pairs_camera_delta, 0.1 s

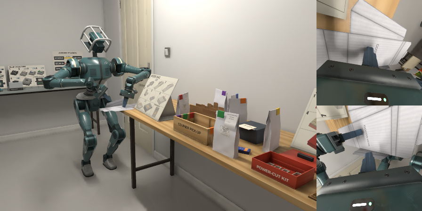R -388 -49 1845, 58 59 56, -57 79 -24, 0. L -274 3 1868, -27 96 1, -77 -21 -60, 0. Base. Camera 435, 0 -97 -22

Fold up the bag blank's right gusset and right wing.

R: position x=+2 y=+14 z=-45 rotation rx=+0.3 ry=+3.6 rz=+1.3 | L: position x=-2 y=+4 z=+2 rotation rx=+0.5 ry=-0.2 rz=+0.1 | base forward=+0 left=+0 turn_left=+0.0
